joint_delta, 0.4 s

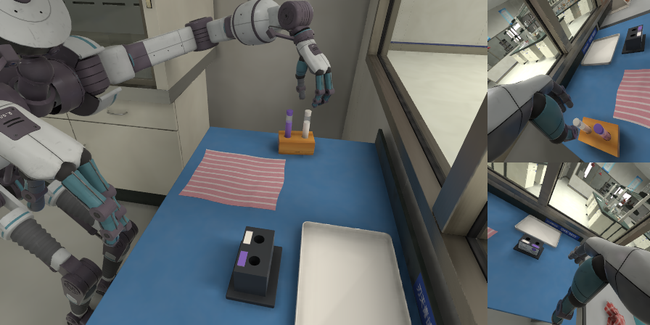R joints 144 75 -70 129 86 -93 53, 582 -313 1107, 0 0 -100, 100 0 0, 119, tips 21 -14 152, 34 130 154, 9 130 155. L joints 139 69 -87 93 100 -68 -8, 787 420 1015, 0 1 -100, -84 54 0, 44, tips 21 -26 153, 34 -90 155, 9 -90 154. Torso joints 269. Base. Camera 913 -521 1411, -29 77 -57, 94 35 0

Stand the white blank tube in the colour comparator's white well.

R499501499501499501500500t500500500i500500500m499500500 L489494500478546495412501t500500500i500500500m500500500 T501 B500500500
